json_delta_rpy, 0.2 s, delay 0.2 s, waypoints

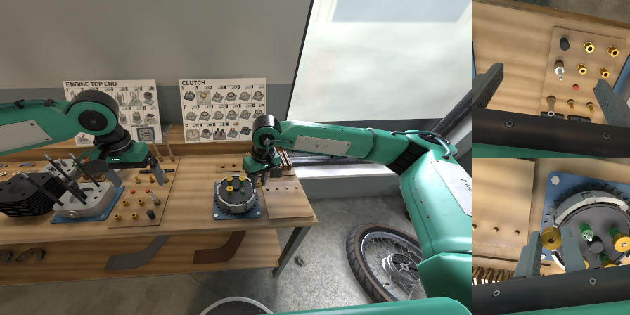R 492 -108 117, -1 0 -100, -33 94 0, 24. L 452 250 201, 1 0 -100, 2 100 0, 110. Base. Camera 139 -5 545, 76 -5 -65, -7 -100 0

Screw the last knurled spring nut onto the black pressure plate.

{"right": {"position": {"x": 5.5, "y": 51.7, "z": -4.0}, "rotation": {"roll": 0.2, "pitch": -0.3, "yaw": 40.4}, "grip": 0.09}, "left": {"position": {"x": 0.2, "y": 0.1, "z": -0.2}, "rotation": {"roll": 0.0, "pitch": 0.1, "yaw": 0.0}}, "base": {"forward": 0.5, "left": -0.6, "turn_left": 0.0}}
